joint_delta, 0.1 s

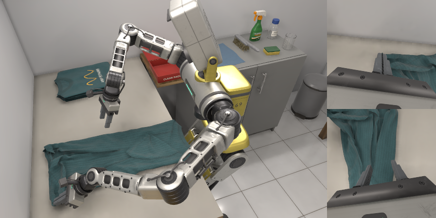R joints 113 28 -108 106 -91 68 63, 475 -64 939, 34 9 -94, 25 -97 0, 54. L joints 83 37 -103 75 -143 34 67, 691 217 842, 81 -7 -59, -9 -100 0, 2. Torso joints 334. Base. Camera 423 779 1748, -18 -71 -68, -97 25 -1

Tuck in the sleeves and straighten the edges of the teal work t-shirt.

R474492493421461453440497 L499500500499499499500502 B500500500
